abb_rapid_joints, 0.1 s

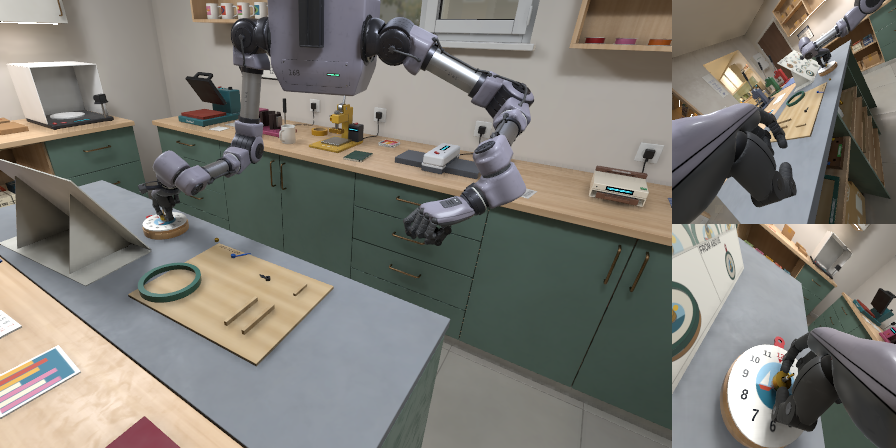R joints -1 6 94 -28 -110 114, 333 -409 919, 0 0 -100, -51 -86 0, 9, tips 15 28 108, 22 61 109, 5 45 63, -12 43 55, -28 40 50. L joints -17 67 103 120 -53 -78, 379 381 1023, 14 -31 -94, -40 85 -34, 10, tips 15 -29 108, 22 -64 109, 5 -44 74, -11 -40 66, -27 -38 59. Torso joints 775. Base. Camera 1157 434 1453, -84 -28 -46, -33 94 2
T_ROB_R: MoveAbsJ [-1.0,5.9,93.8,-27.5,-110.4,114.4], vmax, fine, tool0;
T_ROB_R: g_MoveTo 9.5;
T_ROB_R: Set_thumb [14.9,28.2,107.8];
T_ROB_R: Set_index [22.1,60.6,109.0];
T_ROB_R: Set_middle [5.0,44.7,62.6];
T_ROB_R: Set_ring [-11.8,42.8,55.5];
T_ROB_R: Set_little [-27.7,40.1,50.5];
T_ROB_L: MoveAbsJ [-17.3,66.7,103.4,120.3,-52.5,-78.4], vmax, fine, tool0;
T_ROB_L: g_MoveTo 9.8;
T_ROB_L: Set_thumb [15.2,-29.0,108.4];
T_ROB_L: Set_index [22.4,-63.8,109.4];
T_ROB_L: Set_middle [5.0,-43.8,73.8];
T_ROB_L: Set_ring [-11.3,-40.1,66.5];
T_ROB_L: Set_little [-27.0,-37.5,59.1];
Set_torso [774.6];
Set_base [0.0,0.0,0.0];

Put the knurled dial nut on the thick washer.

T_ROB_R: MoveAbsJ [-1.3,5.7,93.9,-28.0,-109.7,113.6], vmax, fine, tool0;
T_ROB_R: g_MoveTo 0.0;
T_ROB_R: Set_thumb [14.9,29.2,107.8];
T_ROB_R: Set_index [22.1,59.7,109.0];
T_ROB_R: Set_middle [5.0,44.7,62.5];
T_ROB_R: Set_ring [-11.6,42.5,55.8];
T_ROB_R: Set_little [-27.4,39.8,50.9];
T_ROB_L: MoveAbsJ [-17.3,66.8,103.4,120.3,-52.5,-78.4], vmax, fine, tool0;
T_ROB_L: g_MoveTo 9.9;
T_ROB_L: Set_thumb [15.2,-29.3,108.5];
T_ROB_L: Set_index [22.3,-63.1,109.3];
T_ROB_L: Set_middle [5.0,-43.8,73.7];
T_ROB_L: Set_ring [-11.3,-39.3,66.0];
T_ROB_L: Set_little [-27.0,-37.5,59.0];
